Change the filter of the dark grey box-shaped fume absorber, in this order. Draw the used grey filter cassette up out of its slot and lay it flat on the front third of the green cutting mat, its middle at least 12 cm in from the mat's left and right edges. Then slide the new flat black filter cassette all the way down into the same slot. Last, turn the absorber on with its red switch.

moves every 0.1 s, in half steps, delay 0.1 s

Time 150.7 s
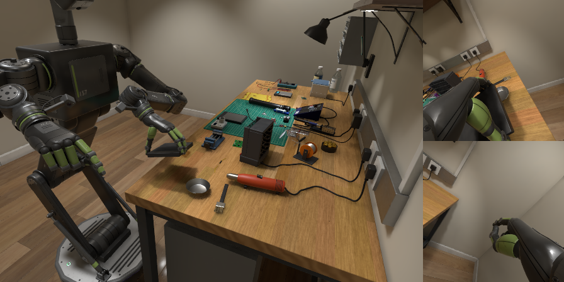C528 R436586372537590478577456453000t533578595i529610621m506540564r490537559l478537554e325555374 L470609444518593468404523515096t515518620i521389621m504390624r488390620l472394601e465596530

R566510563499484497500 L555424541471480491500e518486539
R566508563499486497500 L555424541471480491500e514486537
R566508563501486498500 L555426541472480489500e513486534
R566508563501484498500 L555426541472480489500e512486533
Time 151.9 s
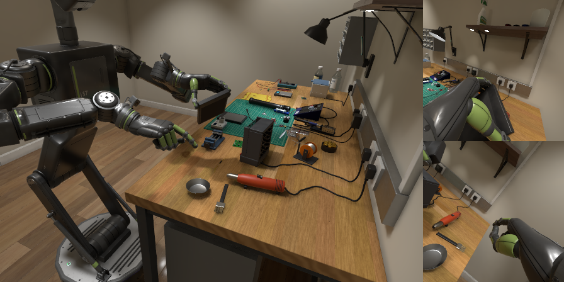C528 R482594411546588492587453483000t533578595i529610621m506540564r490537559l478537554e379563372 L509569469557550435418532452096t516518620i521390621m504391624r487391621l472394601e470592554

R566512563499484497500 L560490546471480491500e487516529
R564508562499484497500 L560494548471480491500e486518526
R564508562501484498500 L560498548472480489500e486518522
R565508560499484497500 L560502546472480489500e487518516
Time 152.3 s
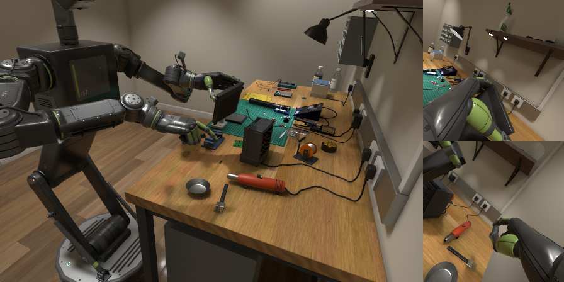C528 R497597425548588497588452493000t533578595i529610621m506540564r490537559l478537554e394565379 L524568479570532436429525434096t516519620i521390621m504391624r487391621l472394601e467596560

R565508560499486497500 L560502546469480490500e488516510
R565508560499486497500 L560500546469480490500e491514504
R565508560499484497500 L560502546471480491500e492512498
R560508557501484498500 L559502543472480489500e495510493
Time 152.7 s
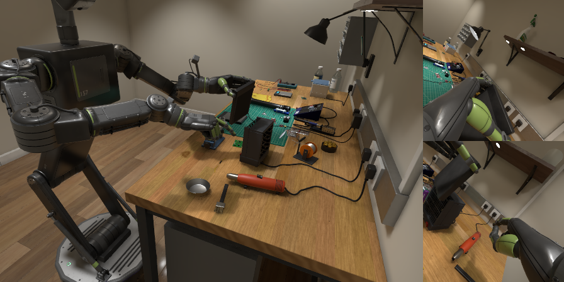C528 R513599438549587502587451504000t533578595i529610621m506540564r490537559l478537554e408566389 L538568489581512442441513420096t516519620i521390621m504391624r487391621l472394601e465599562

R556506553501486498500 L553500540473480490500i500517504m500516502r501512503e498506487
R541504538499490497500 L540498531479484493500
R523500524499494497500 L525498518487490495500
R509498509501498498500 L510498507
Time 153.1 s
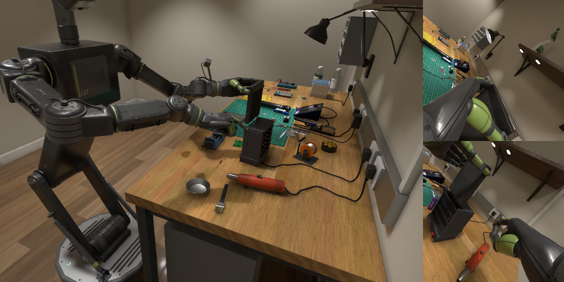C528 R523601447549587506586451511000t533578595i529610621m506540564r490537559l478537554e416566397 L548568496587499451451503413096t516519620i521391621m504391625r487392621l472394601e464600560

L499496502
L496496500500500500500
R496498500
hold
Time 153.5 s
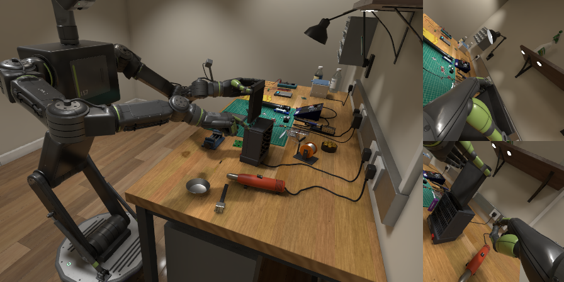C528 R523601448549587506586450511000t533578595i529610621m506540564r490537559l478537554e416566397 L548568497587499452452502413096t516519620i521391621m504392625r487392621l472394601e464600560

hold
R496498500 L496496498
R494498499 L495496497
hold
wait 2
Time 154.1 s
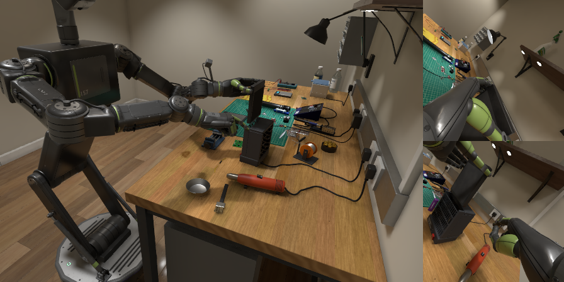C528 R523601447549587506586450511000t533578595i529610621m506540564r490537559l478537554e416567397 L548568496587499452452502413096t516519620i521391621m504392625r487392621l472394601e464600559

L499506502
L499514502
L498516504t495481504i500515504m501515502r501511503
L497514501
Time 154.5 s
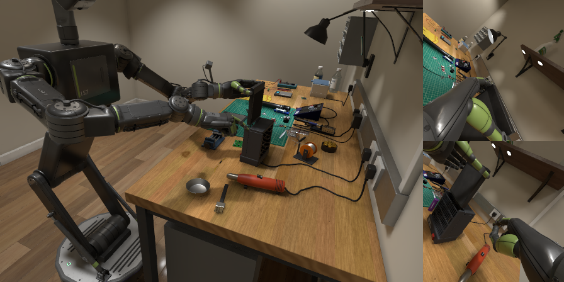C528 R523601447549587506586450511000t533578595i529610621m506540564r490537559l478537554e416567397 L548571497587499451452502413096t516519620i521391621m504392625r487392621l472394601e463601560

L497512501
L498512499
L498510499
L496506498
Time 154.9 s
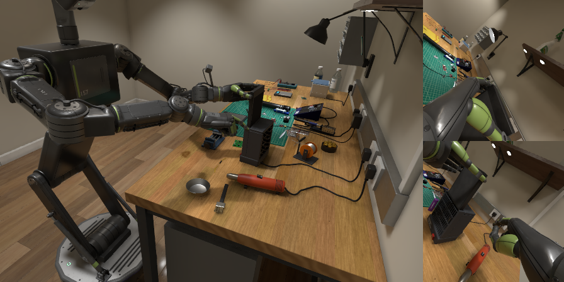C528 R523601447549587506586450511000t533578595i529610621m506540564r490537559l478537554e416567397 L549574497587499452452503413096t516520620i521391622m504392625r488392621l472394601e462602560

hold
hold
hold
L497508501e492514489
L497518501e484524487
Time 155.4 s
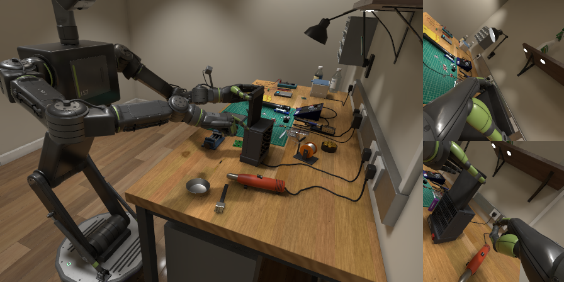C528 R523601447549587506586450511000t533578595i529610621m506540564r490537559l478537554e416567397 L549574497587499452452503413096t516520620i521391622m504392625r488392621l472394601e461604560

L496530500e481526485
L498546499e481524490
L502554496500500504500e477528488
L503554495e474532484
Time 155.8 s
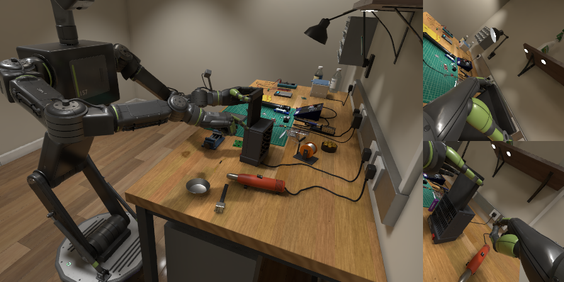C528 R522600448550587506586450511000t533578595i529610621m506540564r490537559l478537554e416567397 L548579497588498452452503412096t521519620i523391622m506392625r489392621l472394601e457609558

L500550496e474528484
L497542496t491485503i499511503m500511501r499508502e479522489
Lt497495501i500504501m500504500r500503501
L497516496499500502500t500501499i500499499m500499499r500499499l500499499
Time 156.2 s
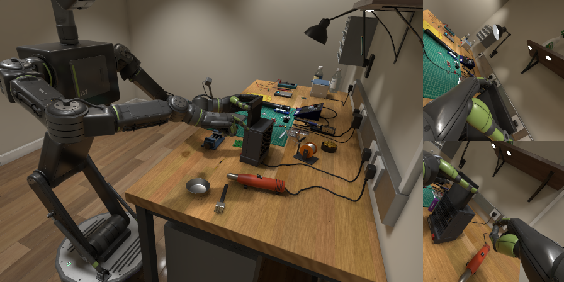C528 R523601447549587506586450511000t533578595i529610621m506540564r490537559l478537554e416566397 L549586497588498452452503412096t521519620i523391622m506392625r489392621l472394601e454613556

Lt499504497i500497498m500497498r500497498l500497498
L496506498t496505497i499496497m499496497r500496497l500494496
L495496497t496511492i498485489m499484488r499482487l499486489
L493492501t496510493m498486489r499485489
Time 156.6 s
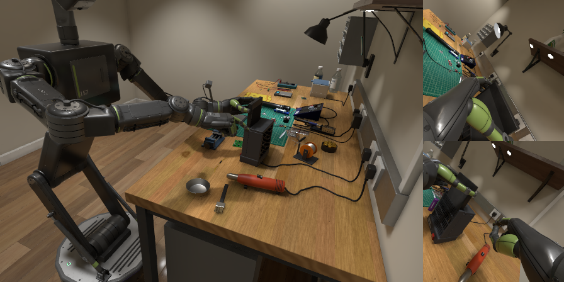C528 R523601447549587506586450511000t533578595i529610621m506540564r490537559l478537554e416567397 L549588497588499452452502413096t520523617i523387619m506388623r489389619l472391599e453614556

L482492508t496506495i499493495m499490493r499490493
L471492516m499498498
L460492524505500503500r499500500l500499499
L456488527511502506500
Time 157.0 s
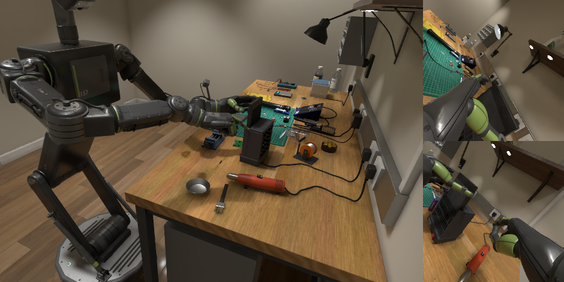C528 R523601447549587506586450511000t533578595i529610621m506540564r490537559l478537554e416567397 L545587498588499452452502412096t516532611i522375611m505374613r488374609l471380589e452615558

L466482521518504509500i499500500
L478478511525508513500e516478534
L486474506529508513500
L487474507531508514500
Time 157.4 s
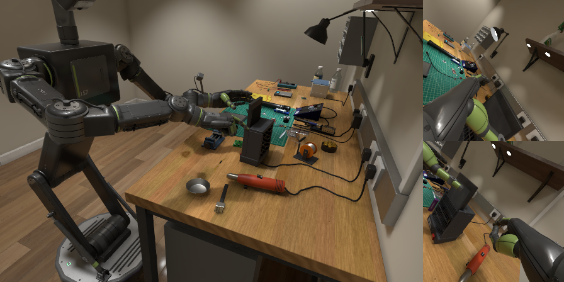C528 R523601447549587506586450511000t533578595i529610621m506540564r490537559l478537554e416567397 L538584503585514449448511416096t515532611i521376611m504375612r488374609l471379589e452612567

L487474507530508516500
L487474507530508516500
L487476507530508516500
L488476505530508516500
